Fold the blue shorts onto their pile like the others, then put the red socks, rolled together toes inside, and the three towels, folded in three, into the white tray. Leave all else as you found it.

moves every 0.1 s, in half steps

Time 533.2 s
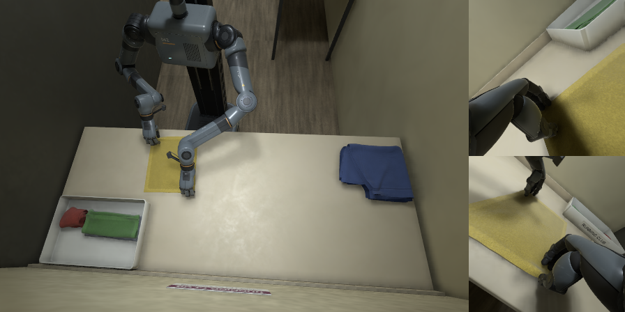C567 R388795401501600502496502400017t517531623i525565624m506563624r486560621e342763500 L435794333500600499507501600037t517480623i526427625m506427624r485426621e509734414

hold
hold
Rr500499500 Lt501501501
R499496499 Li500499500
R499484496t500498500i500501500m500502501r500503500 Lm500499500
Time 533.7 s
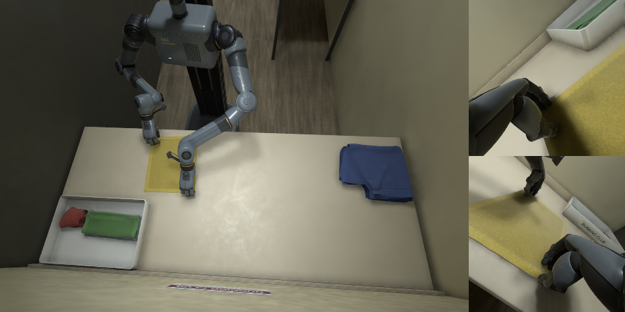C567 R388795401501600502496502400017t517530624i525565624m506563624r486559621e342763500 L435794333500600499507501600036t517480624i526427625m506427625r485426621e509734414

R498472486t500495500i500504500m500505500r499509500
R496462469499498501500t500494500i500505500m500506500r499509500 Li500499499
R496460450497494500500t500496500m500504500r499507500
R493468439499494501500t500497500i500503500m500503500r500505500
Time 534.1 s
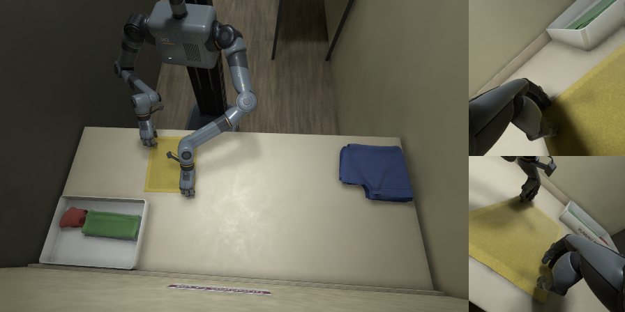C567 R387787395501600502498502400028t517525624i526569624m506569624r486568621e341762493 L435794333500600499507501600036t517480624i526427624m506427625r485426621e509734414

R494480433499496501500t500498500i500502500m500503500 Lt500501499i500499500
R494488433t500498500i500502500m500502500r500502500
R494492430497498500500r500501500
R494494430497496500500t500499500
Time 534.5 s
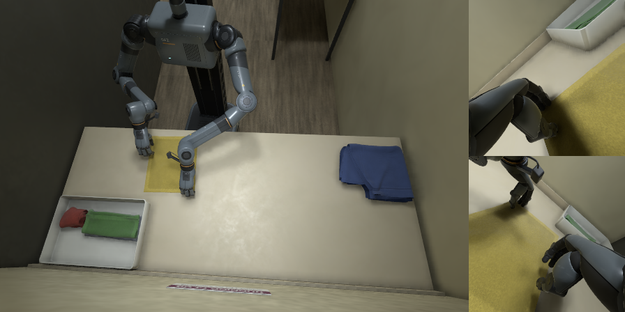C567 R386784382500600501500501400032t517523624i526571624m506571624r485571621e343760480 L435794333500600499507501600037t517480623i526427624m506427625r485426621e509734414

R494496430t500499500i500501500m500501500r500501500 Li500498500r500502500
R495496429500498500500 Lt500496500i500501500m500501500r501506500
R495496429500498500500t500499500 Lt501492499i500504499m500502499
R497498430497498500500 Lt501489498i500505499m500503499
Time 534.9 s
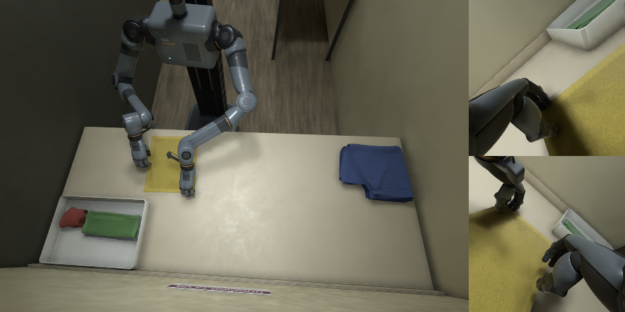C567 R384783367500600501502501400034t516522624i526572625m506572624r485572621e346757468 L435794333500600499507501600036t517479623i526427624m506427624r485430621e509734414

R495498432497498500500t500499500i500501500m500501500r500501500 Lt501492499i500504500m500503500
R495500432 Lt500498500r500501500
R497500430497498500500 Lt500501501i500500501r500502500
R497504430497496500500 Lt500502501m500501500r500503500
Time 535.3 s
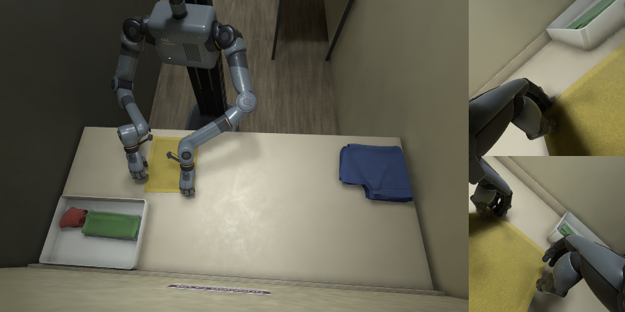C567 R383782350500600500504500400035t516521624i526573625m506573624r485573621e350752456 L435794333500600499507501600024t517471622i526431624m506431624r486433621e509734414

R496512433500496500500 Lt500502501m500501500
R498522438500496500500 Lr500502500
R497530449 Lt500502500
R500534470 Lm500501500r500501500
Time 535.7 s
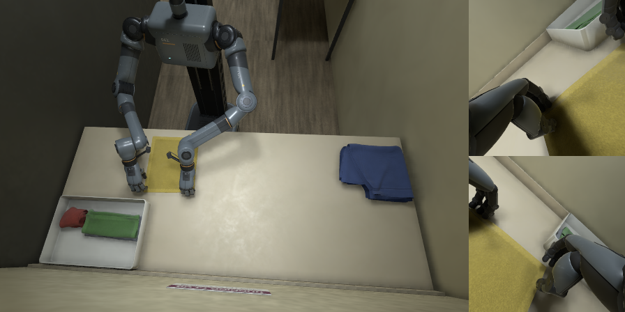C567 R382786336500600501507501400036t516521624i526573625m506573624r485573621e356747447 L435794333500600499507501600024t517472623i526431624m506431624r486436621e509734414

R501530489 Lr500501500
Lt499503501m500501501
R500504500
hold
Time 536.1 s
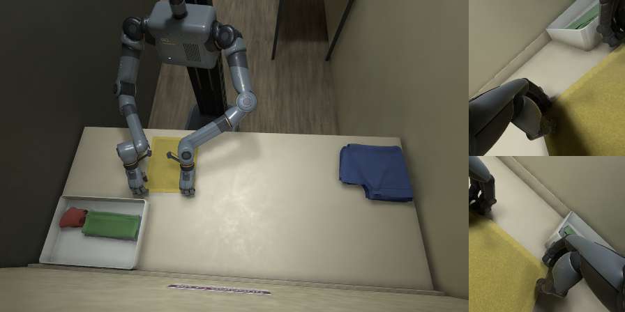C567 R382790335500600500507500400036t516521624i526573625m506573624r485573621e357747446 L435794333500600499507501600026t517474623i526431624m506432625r486437621e509734414

Lt500501500
Lr500501500
R500502500
R500510500
R500518500 L501508501
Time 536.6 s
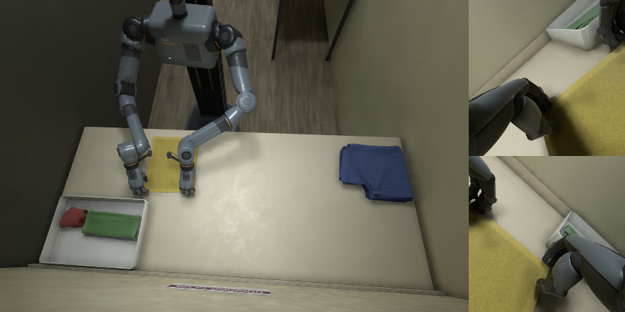C567 R382791335500600500507500400036t516521624i526573625m506573624r485573621e358747446 L435794333500600499507501600026t517474623i526431624m506432625r486437621e509734414

R500522500
R499520499
R499516499
R501512499
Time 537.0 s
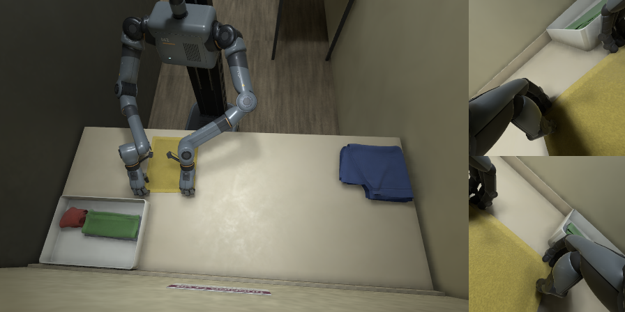C567 R382794335500600500507500400036t516521624i526573624m506573624r485573621e358748446 L435794333500600499507501600026t517474623i526431624m506432625r486437621e509734414

L500510500
R500510500500500500500t501500500 Li500501500
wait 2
R499512499
hold
Rm500501501
R500510500 L500512500
Rt502500501
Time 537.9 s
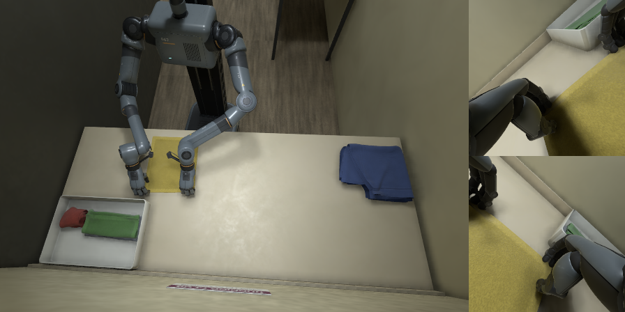C567 R382794335500600499507499400036t516521624i526573624m506573625r485573621e359748446 L435794333500600498507502600026t517474623i526431624m506433624r486437621e509734414

Ri500500501
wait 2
Ri500501500
R500512500503500500500t501500500
L500510500
R499512499503500500500
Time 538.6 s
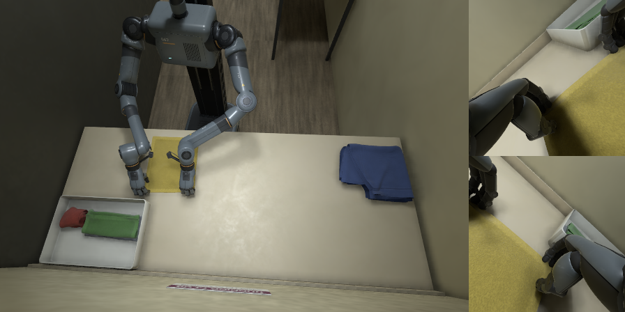C567 R382794335500600500507500400035t517521624i526573625m506573625r485573621e359748446 L435794333500600499507501600026t517474623i526431624m506433624r486437621e509734414

hold
Rt501500499i500501500m500502500
hold
R500510500
R500510500t501500500
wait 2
Rt500499501i500499500r500497500 L501512501r500499500
R499512501t500508499i500494499m500498500r501494500 Lt500501501i500499500m500499500r500497500
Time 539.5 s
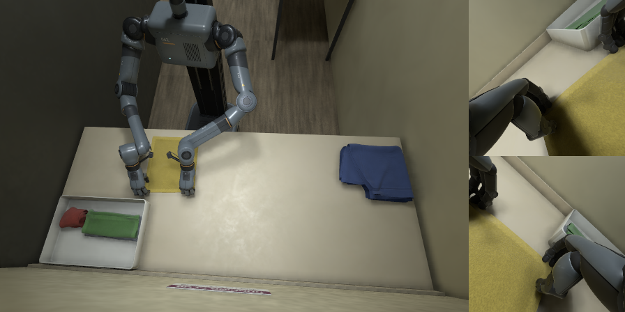C567 R382794335500600500507500400036t518521623i526572625m506573624r485573621e359748446 L435794333500600498507502600026t517474623i526431624m506433624r486437621e509734414

R498512504t501519496i499488498m500494499 L501510504t500500501m500501500
Rt502528492i499484496m500491498r500496500 Lt500496500i500502500r500501500
R498510504t502523492i499486496m500491498r500497500 L501512504t501490498i499507499m500504499
R498508504t501515495i499490497m500493499r500495500 L501512504500500500500t502481494i499513497m500507498r500503500
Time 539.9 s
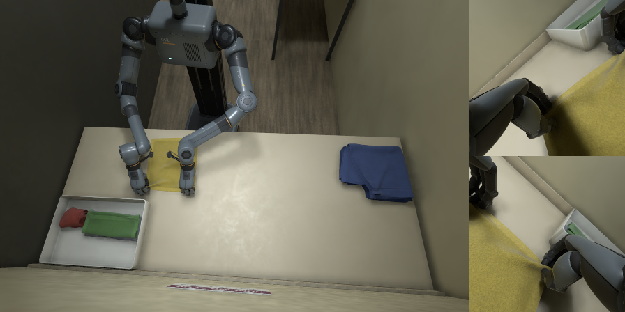C567 R382795335500600500507500400006t518541619i525560622m506566623r486567621e358748447 L435794334500600499508501600023t517472623i525431624m506434624r486436621e509734414

R498508504i499490497m500495499r500495500 L503510506t503476491i499515496m500508498r500502500
R498510504t501511496i499489497m500495499r500495500 Lt502481492i499512496m500507498r500503500
R497510506t501512495m500495499r500496500 L503508503t502486495m500506499r500503500
R498510507t501513495i499487496m500495499r500497500 L501510504
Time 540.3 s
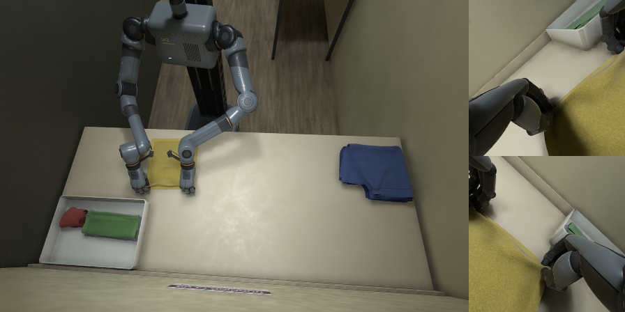C567 R382795336500600500507500400002t518543619i525560623m506561622r486561621e358749447 L435794335500600498508502600002t518458619i525440622m506440623r486439621e510735414

R498512507m500495499r500497500 L503510506t502486494i499510497m500506499r500502500
R497512506t502514495i499486496m500494499 Lt502485494i499512497m500507498r500503500
R497512506t502515494r500498500 L503510503t502485493m500507498
R495512507i499485495m500493498r500498500 L501512504t502484493i499513496m500507498r500502500
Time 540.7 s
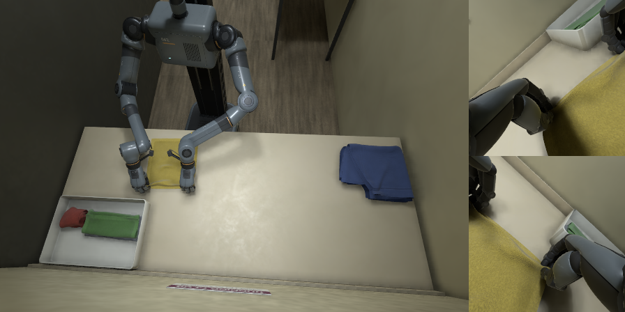C567 R382795337500600500507500400001t518543620i525560624m506560623r487557621e358749448 L435794335500600498508502600001t518458620i525440624m506441623r487443621e510735415

Rt502516493i499484495m500493498r500498500 L501512504t502483493m500508498r500502500
R496514504t502517493m500493498r500498500 Li499513495
R497514503i499484494m500492497 Lt502482492i499514495m500508497r500502500
Rt502519492i499484494m500492497r500498499
R497514503 Li499515495
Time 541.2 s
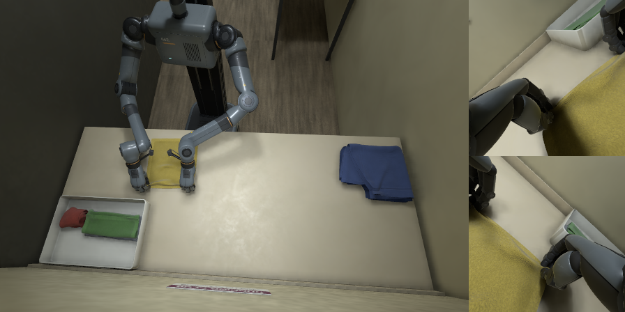C567 R382795338500600500507500400000t518543621i525559625m506559624r487554621e357750449 L435794336500600497508503600001t518458621i525440624m506442624r487446621e511735415

Ri499483493r500498500 Lt502481492m500508497
Rt502519491m500491497
Lm500509497r500501500
L501512501i499515494
R497512503500500500500 Lt502480491i499516494r500501500
R497510503i499482493 L501508501
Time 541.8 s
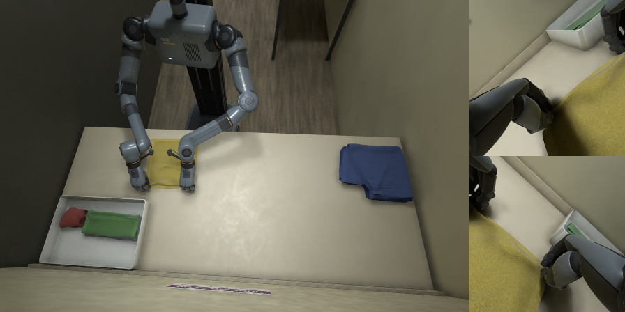C567 R382795338500600499507499400000t518542621i525559625m506559625r487553621e357750449 L435794336500600498508502600000t518458621i525440624m506442624r487447621e511735415

R496506504 L503504503m500509496
R496498504500502500500 L503500503500500500500r500501500
R497494506t502520491m500491496r500499500 L503494503
R497488506 L501490504
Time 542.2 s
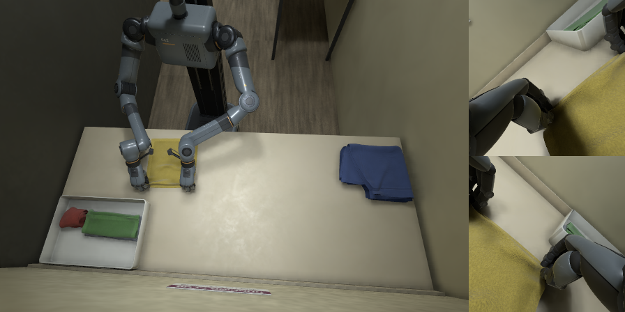C567 R382794338500600498507498400000t518542621i525559625m506559625r487553621e356751450 L435793337500600498508502600000t518458621i525440624m506442624r487447621e512735415

R498486504497500500500 L500488503
R500488503m500491496 L501490501
R501492501 L501494501
hold
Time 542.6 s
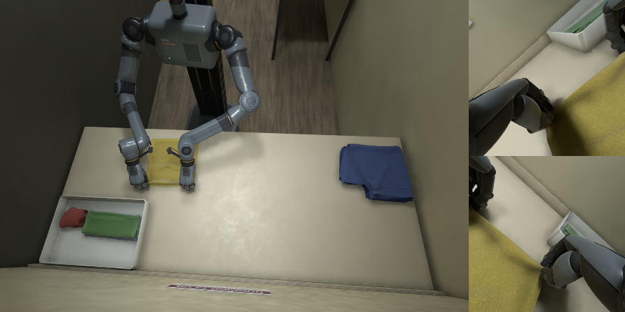C567 R382791339500600497506497400000t518542621i525559625m506558624r487552621e355751451 L435791337500600498508502600000t518458621i525440624m506442624r487448621e512734415

L500500500
hold
hold
R499494501497502500500 L500494503497500500500
R498488504496500498500 L501486504494500500500
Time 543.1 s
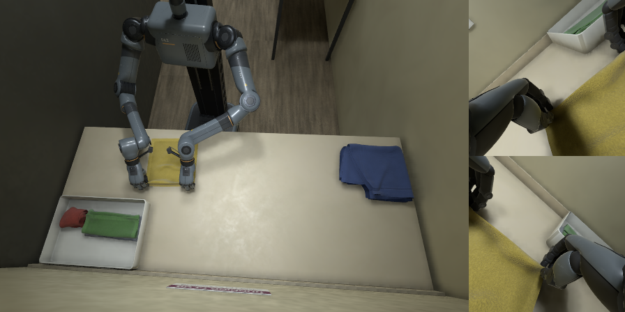C567 R382791339500600496506496400000t518542621i525559625m506558624r487552621e355751451 L435790337500600496508504600000t518458621i525440624m506442624r487448621e513734415

R500480508493500498500 L501480507492500500500
R499476514492500500500 L499476514490500501500
R499474517490500501500i498482493 L500476518490500501500
R500476521489500499500 L502478520490498501500
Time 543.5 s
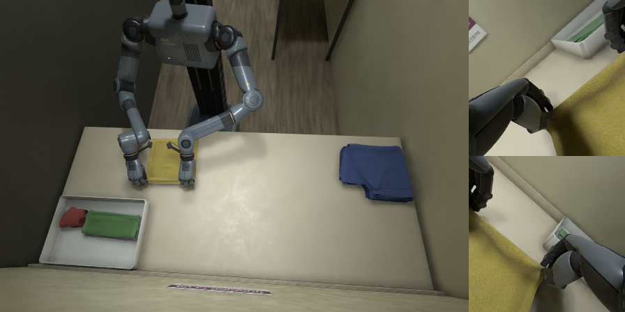C567 R382785342501599489506489401000t518542621i525559625m506558624r487552621e352753455 L435785340499599489507511599000t518458621i525440625m506442624r487448621e516734416

R500482524489500499500 L502482523490500501500
R499486525490500498500t502521490r500499500 L500486527489500499500
R500492530489500499500i498482492 L500492530487500501500m500509496
R500498530486500499500 L500498530487500501500e518504511
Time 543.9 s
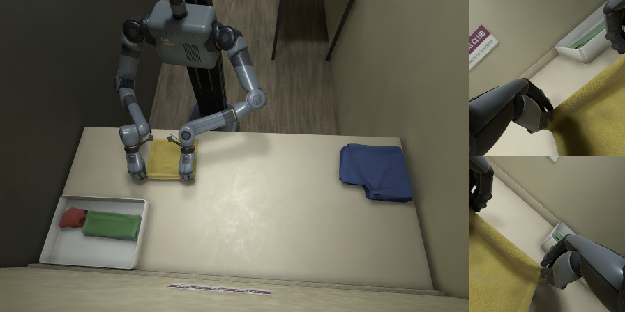C567 R382783347501598480506480402000t518542621i525559625m506558624r487551621e350757463 L436783346499598480507520598000t518458621i525440625m506442624r487448621e520736419

R500500533487500498500 L501502531487500501500
R500500533487500498500 L501500531487500501500
R500500530486500499500 L500502533487500501500
R500502530486500499500 L501502531487500501500
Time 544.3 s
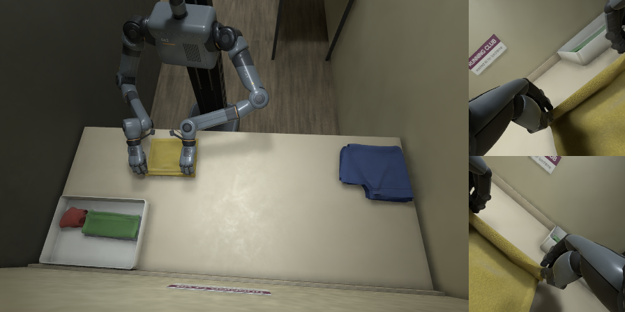C567 R382783354502595470506470405000t518543621i525559625m506558624r487551621e348761473 L436783352498595470507530595000t518458621i525440625m506442625r487448621e524738422

R500506530486500499500 L500506530487500501500m500510496
R500512530487500498500 L501512528487500501500
R500518527489500499500 L500518527487500501500t502480491i499517494
R500520524489500499500 L500518524489500499500
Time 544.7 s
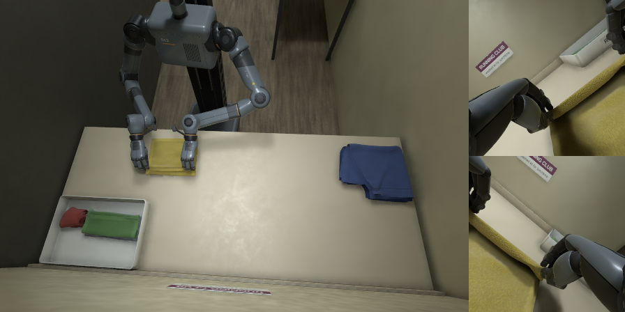C567 R383785360502592461506461408000t518543621i525559625m506558624r487551621e349765483 L436785358497592461507539592000t518458621i525440625m506443625r487448621e526741426

R499516517492500500500 L500518518492500500500r500501500
R499512511494500500500 L499512511t502479490i499518493
L500508506497500500500
hold
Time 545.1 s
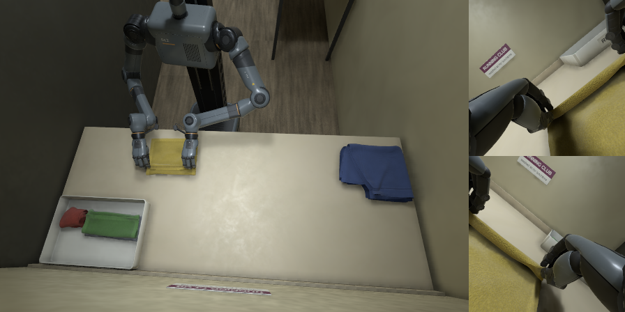C567 R383788362503591458506458409000t518543621i525559625m506558624r487551621e351767488 L436787360497590458507543590000t518458621i525440625m506443625r487448621e526743427

R500500500
hold
Rt502520491
R499502501t502514494i499486494m500493497r500502500 L501502501t501485494i499514495m500508497r500499500
R500504503t500501500i500495498m500498499r499507500 L501504501t500498500i500506498m500501499r499494500e501494499
R500506503501500499500t499491502i500502499m500502500r499508500 L500506503503500500500t499508502i500499499m500497499r499492500
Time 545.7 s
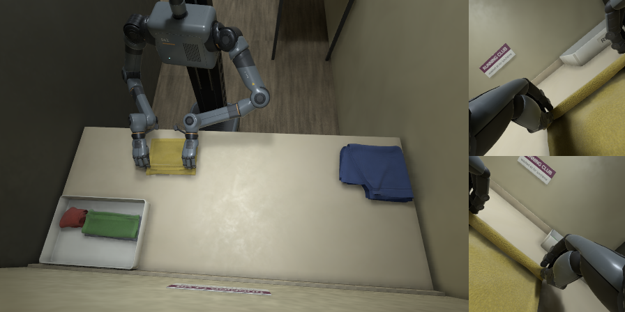C567 R383788362503591458506458409001t517541622i525558625m506558624r487555621e351767488 L436788360497590458507543590001t518459622i525440625m506442625r487445621e526743427

R500504503503500500500t499491502i500502500r499507500 L500502503506500500500t499508502i500500499
R500502503506500500500t500488502i501506500m500507500r499507500 L501500501506500500500t499513502i500495500m500494500r499492500
R501498501508500500500t500494501i500503500m500503500r500504500 L501500501506500500500t499506500i500497500m500497500r500496500
R500498500508500500500t500494500i501506500m500506500r499506500 L500500500508500500500t500507500i501494500m500494500r499493500
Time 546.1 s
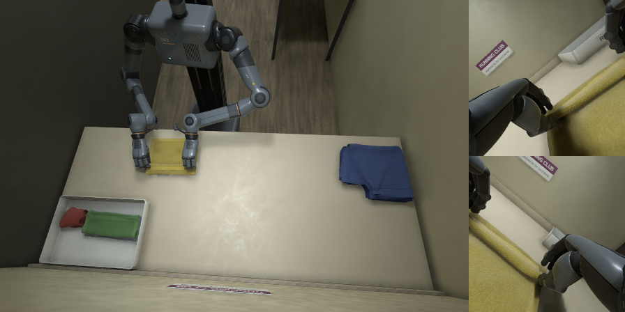C567 R383789363503593463506463407017t517530624i525563624m506563624r486563621e350766487 L436789361497592462507538592016t517470624i525437624m506437624r486437621e526742427

R500498500506500500500t500499500i500502500m500502500r500503500 L500498500508500500500t500501500i500498500m500498500r500498500
R501498499504500502500t500496500i500504500m500504500r500505500e488494489 L500498500506500500500t500504500i500495500m500495500r500495500
R503498500504500502500e489494491 L500498500504500499500m500497500
Re496496496
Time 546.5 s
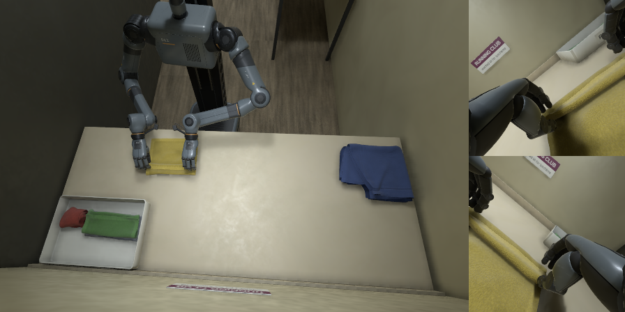C567 R383788363502594466506466406025t517526624i525567624m506567624r486568621e348765485 L436788361497594466507534594025t517474624i525432624m506432624r486432621e526742427

Ri500501500m500501500
hold
hold
R499494499506498500500 L500494500506502500500
R499488499511498501500 L499488499513504499500
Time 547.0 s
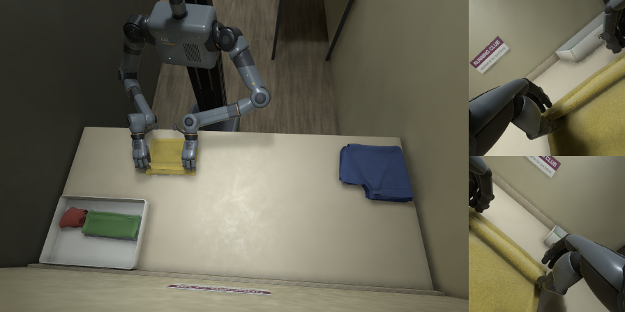C567 R383788363502594466506466406026t517526624i525568624m506568624r486568621e347764484 L436788361497594467507533594026t517474624i525432624m506432624r485431621e526741426

R502482496518496500500 L496482496517506498500
R500482494524496503500 L497480494521506497500
R500480492525496504500 L497480494524508497500
R502484493527496503500 L496484493526508499500
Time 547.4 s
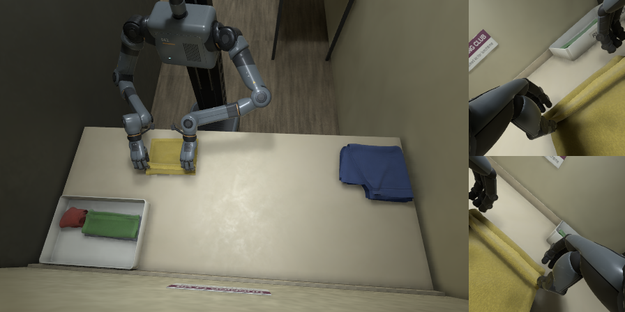C567 R383784362501598483509483402026t517526624i525568624m506568624r486568621e344759475 L435784360498598483513517598026t517474624i525432624m506432624r485431621e526737423

R500490492527496503500 L499490493527506497500
R500494492525496501500 L500494492526504496500i500501500r500501500e491474478
R501498489525498501500 L499498490524504497500
R501500486525498504500t500501500r500499500 L499500487526502496500t500499500m500501500
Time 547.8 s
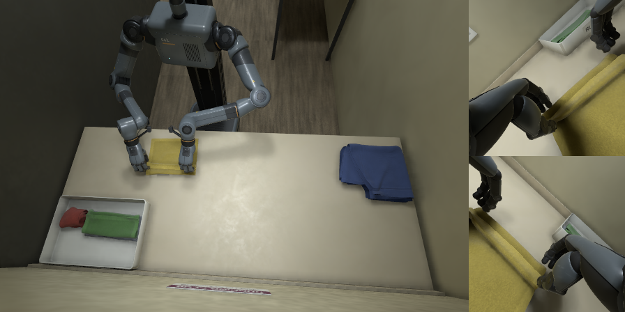C567 R383783361501600500511500401026t517526624i525568624m506568624r486568621e344754465 L435783360500600500516500599026t517474623i525432624m506432624r486432621e524732419

R502502485525498504500i500499500m500499500 L498502486526500496500t500495499
R502504485525500504500 L498502486524500497500t500499500
R501504489521500503500 L499504487521500497500
R500504492515500502500 L499504490514500498500
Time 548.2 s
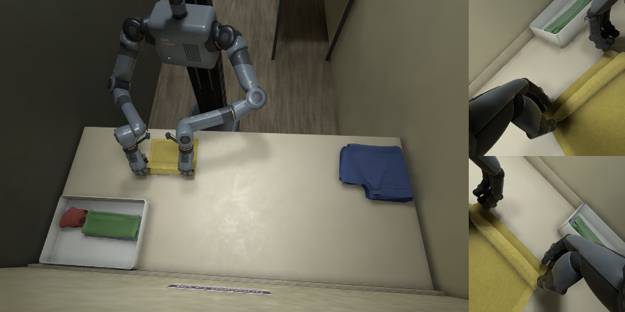C567 R383784358498598521512521403024t517526624i525567624m506567624r486567621e348749454 L435784357503598521517479596023t517472623i525433624m506433624r486432621e518730415

L499502496507500499500
Lt500501500
hold
hold
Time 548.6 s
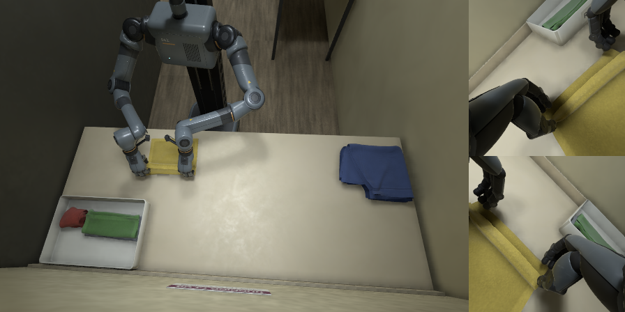C567 R383784358498597524511524404024t517526624i525567624m506567624r486567621e349748452 L435784357504597524517476596024t516473623i525433624m506433624r486432621e517730414

R500504500 L501504499
R501510499503500500500 L502510496501498499500
R503516500506500500500 L500518494504498499500
R501520501507500502500 L499522496507500499500
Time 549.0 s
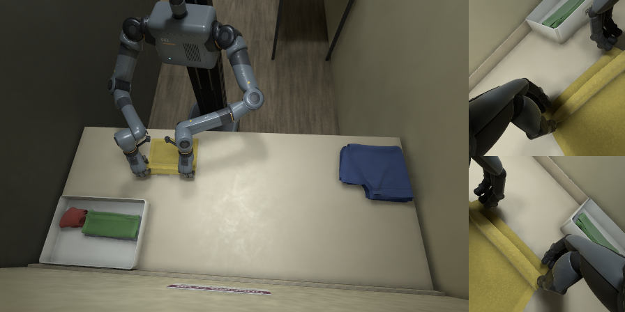C567 R383786358498597526511526404024t517526624i525567624m506567624r486567621e349748452 L435786356504597526516474595025t516474623i525433624m506433624r486432621e516730414

R501522504507500502500 L499522499507500499500
R501518507507500502500 L500518503506500497500
R501512513 L501512513504500499500
R499506520 L502506520
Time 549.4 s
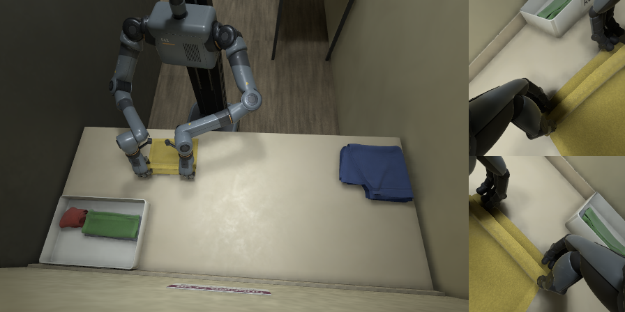C567 R383790359497595531511531405024t517526624i525567624m506567624r486567621e350748452 L435790357505595530516469594025t516474623i525433624m506433624r486432621e514731414

R499502525 L500502524497500500500
R500500524496500498500 L499500525496500501500
R501502526494500500500 L499500525496500501500
R500502524494502500500 L501502526494500500500
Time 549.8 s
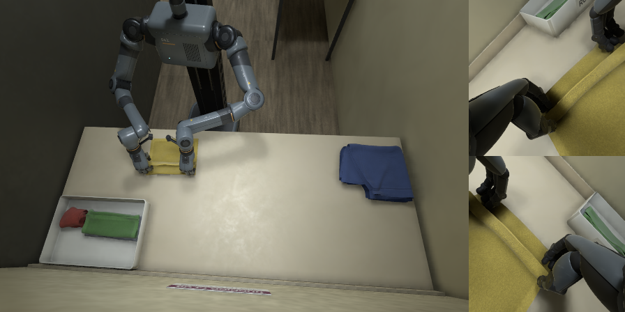C567 R383790365497596528511528405024t517526624i525567624m506567624r486567621e348751457 L435790362505596528516472595025t516474623i525433624m506433624r486432621e517733416

R499502525494500500500 L501502526493500501500e518500508
R500500527493500498500 L501500526494500503500
R501500526493500498500 L501500526496500501500
R500502524494500500500 L500502524494500500500
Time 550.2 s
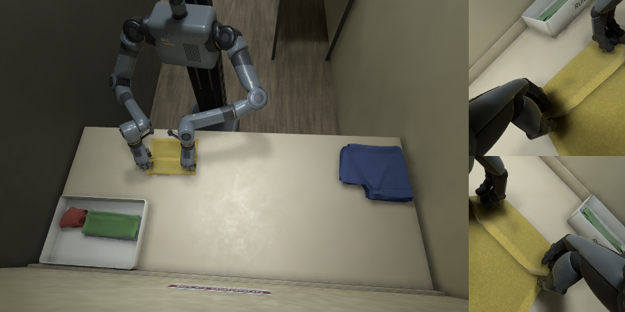C567 R383791370498597523511523403024t517526624i525567624m506567624r486567621e345754464 L435791367504597523516477596025t516474623i525433624m506433624r486432621e521733418

R500502524494500500500 L500502524493500501500
R500500524496500498500 L500500524
R499500525496500498500 L501500526496500501500
R499500525494500500500t500499500i500501500m500501500 L500502524494500500500
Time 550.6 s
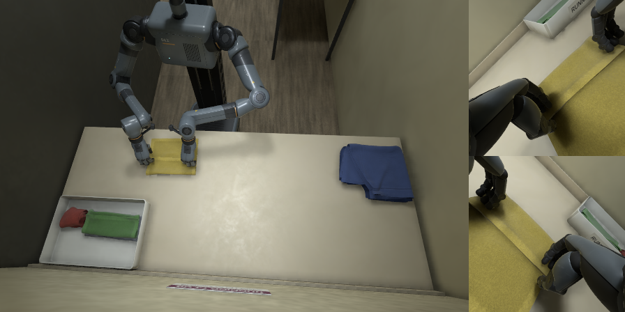C567 R383791375498598519511519402024t517526624i525567624m506567624r486567621e343756470 L435791372503598519516481597025t516474623i525433624m506433624r486432621e524735420

R500502524494500500500 L499502525494500500500
R500502524494500500500r500501500 L499502525496500501500t500501500m500499500r500499500
R500500524494500500500 L501502526496500501500
R500500524496500498500 L502500523494500500500
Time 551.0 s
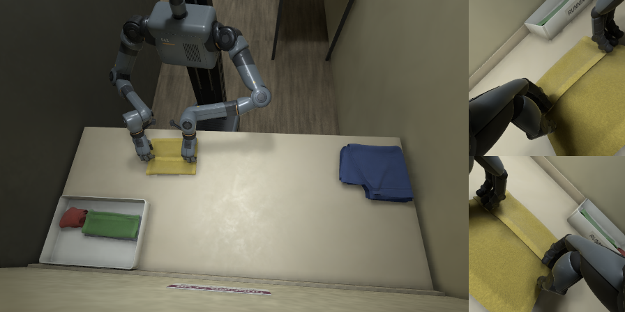C567 R383791380498599514511514402026t517526624i525568624m506568624r486568621e341758477 L435791378502599515516485598026t516474623i525433624m506432624r486432621e526736423

R500502521497500500500 L500500518496500501500
R499502514497500500500 L499502514496500501500
L500502508
hold
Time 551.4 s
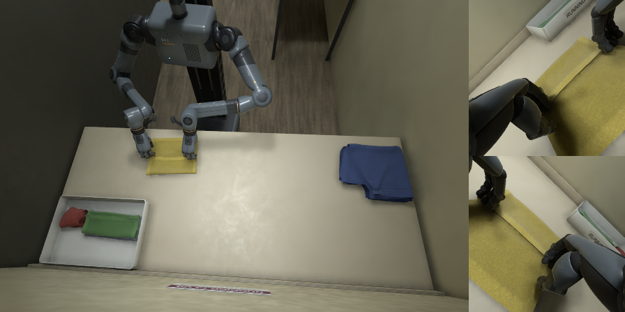C567 R383791384499599512511512401026t517526624i525568624m506568624r486568621e340759480 L435791381502599511516488598026t516475623i525433624m506432624r485431621e527737424

R500500500
hold
Rt500499500i500501500m500501500 L501498501i500499500
R501498507497500500500 L501498507500498500500
R502496514t500498500i500502500m500502500r500502500 L501496516497496500500t500502500i500498500m500498500r500498500
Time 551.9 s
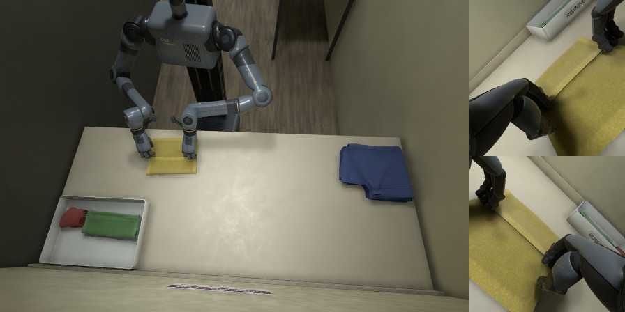C567 R384791384499599512511512401027t517525624i525568624m506568624r486568621e340759481 L435791381502599512516488598026t516475623i525432624m506432624r485431621e527737424

R500496521494502500500 L500494527493492501500e505502506
R500494527492502500500t500498500i500502500m500502500r500503500 L501494534493490501500t500503500i500497500m500497500r500498500
R501496531490502498500 L504496537492492500500
R501498531492502500500t500498500i500502500m500502500r500502500 L502498538492494500500t501502500i500497500m500498500r500498500
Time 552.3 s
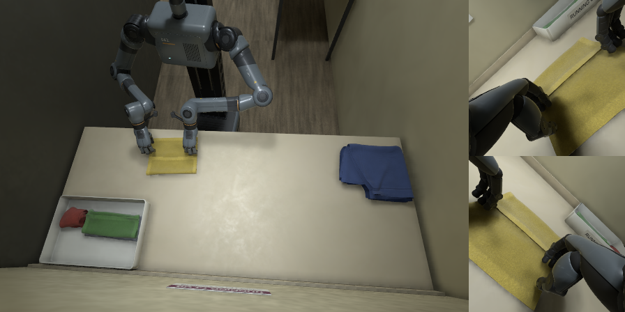C567 R384790389500600506510506401031t516523624i526571624m506571624r485571621e339759488 L436790388501600506509494599032t516477623i526429624m506429624r485429621e528739426

R500500530494500500500i500502500 L502502538493498501500
R501502528494500500500t500498500i500502500m500502500r500501500 L501502537493500501500t500502500m500498500r500498500
R502502523494500500500r500501500 L501502528493500501500m500499500
R500502518496500498500 L502502520t500501500
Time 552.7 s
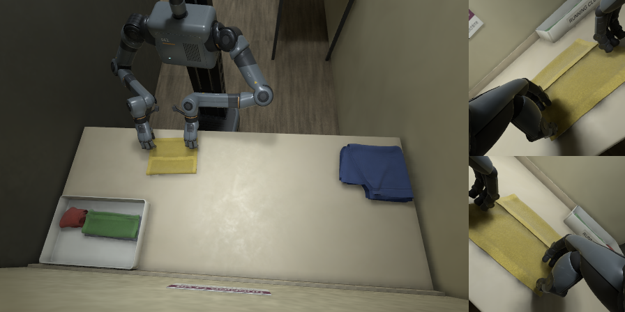C567 R384791395499600501510501400035t516521624i526573625m506573624r485573621e338760496 L436791395500600500508500600036t517479623i526427624m506427624r485427621e530741429

L501502510
hold
hold
L500500500499500499500
